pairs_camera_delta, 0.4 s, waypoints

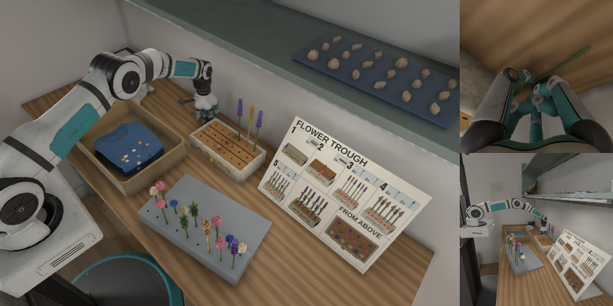R -98 -153 1224, 5 64 76, 64 -61 47, 9, tips 0 -18 146, -10 3 116, 7 8 147, -6 7 146, 21 7 90. Base. Camera 847, 2 -65 -76

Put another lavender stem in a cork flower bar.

position x=+0 y=+0 z=+1 rotation rx=-0.4 ry=+0.5 rz=-0.5 grip=-9 thumb thumb_x=+0 thumb_y=+10 thumb_z=-2 index index_x=-2 index_y=+1 index_z=-4 middle middle_x=-4 middle_y=-3 middle_z=-2 ring ring_x=+3 ring_y=-3 ring_z=-3 little little_x=-1 little_y=+0 little_z=+3 | base forward=-1 left=-1 turn_left=+0.0
